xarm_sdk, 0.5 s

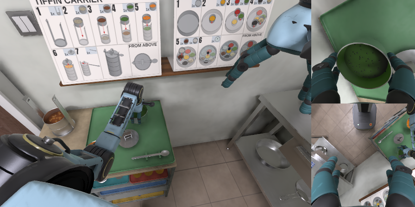R 411 -27 1307, 0 0 -100, 0 100 0, 112, tips 19 -66 131, 19 66 131, -19 66 131, -19 -66 131. L 509 397 863, 20 16 -97, -88 -40 -25, 107, tips 20 60 131, 19 -63 131, -19 -64 131, -19 61 131. Base. Head 31 47. Camera 123 43 1487, 58 36 -73, 52 -85 0
right.set_servo_cartesian([410.5, -26.6, 1306.6, -179.9, -0.2, -180.0])
right.set_gripper_position(850)
right.move_thumb(18.6, -65.8, 131.2)
right.move_index(18.6, 65.7, 131.2)
right.move_middle(-18.6, 65.7, 131.2)
right.move_ring(-18.6, -65.7, 131.2)
left.set_servo_cartesian([509.3, 397.1, 862.8, -165.3, 3.6, -64.4])
left.set_gripper_position(813)
left.move_thumb(19.5, 60.2, 131.4)
left.move_index(18.6, -62.9, 131.1)
left.move_middle(-18.6, -63.6, 130.8)
left.move_ring(-18.6, 60.9, 131.5)
base.move(0.0, 0.0, 0.0)
head.move(31.4, 46.9)

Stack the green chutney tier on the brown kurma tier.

right.set_servo_cartesian([410.4, -26.8, 1306.5, -179.9, -0.1, -180.0])
left.set_servo_cartesian([402.5, 447.3, 912.6, -165.8, 3.9, -65.0])
left.set_gripper_position(701)
left.move_thumb(18.8, 41.1, 134.7)
left.move_index(18.6, -35.9, 135.1)
left.move_middle(-18.6, -35.1, 135.4)
left.move_ring(-18.6, 32.0, 134.5)
base.move(0.1, 0.0, 0.0)
